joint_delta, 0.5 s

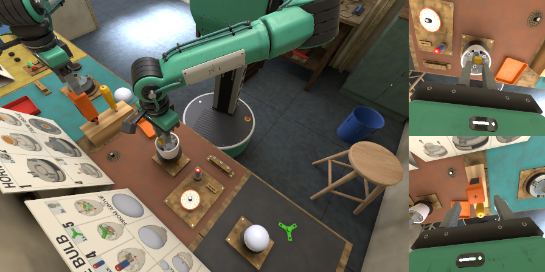R joints 99 34 -87 71 -85 99 -129, 717 -256 257, 0 1 -100, -25 -97 -1, 70. L joints 107 11 -116 66 115 -76 34, 710 42 174, 1 0 -100, -26 -97 0, 23. Torso joints 595. Base. Camera 958 278 657, -52 -21 -83, -43 90 3

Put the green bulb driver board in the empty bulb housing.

R500500500500500500500500 L475496485501489529504477 B500500500
